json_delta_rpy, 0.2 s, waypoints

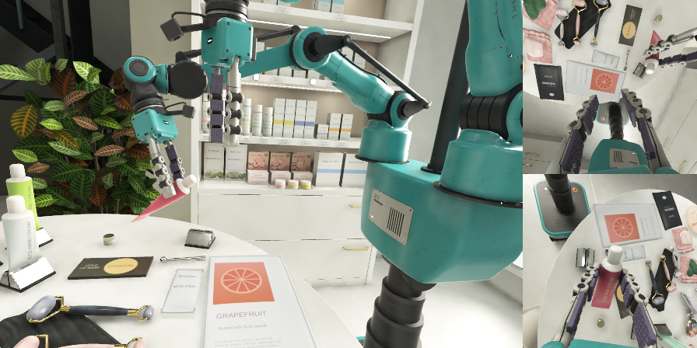R 670 70 145, -33 36 -87, 43 88 20, 37. L 575 183 275, 0 0 -100, 40 -92 0, 46. Camera 586 635 320, -17 -96 -24, -99 16 7

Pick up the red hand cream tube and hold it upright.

{"right": {"position": {"x": -24.4, "y": 32.2, "z": 17.2}, "rotation": {"roll": 5.2, "pitch": 10.1, "yaw": -5.6}, "grip": 0.29}, "left": {"position": {"x": 10.1, "y": -7.8, "z": 0.2}, "rotation": {"roll": 0.1, "pitch": -0.4, "yaw": -3.0}}}
